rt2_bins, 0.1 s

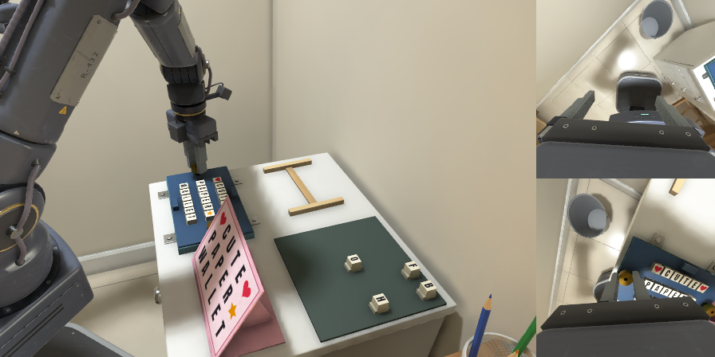R 462 -203 764, 0 0 -100, -28 -96 1, 24. L 368 168 958, 0 0 -100, 0 -100 0, 110. Base. Camera -94 -667 1226, 72 37 -58, 46 -89 -1

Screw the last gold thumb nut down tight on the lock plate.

0 128 128 128 128 127 120 255 128 128 128 128 128 128 0 128 128 128
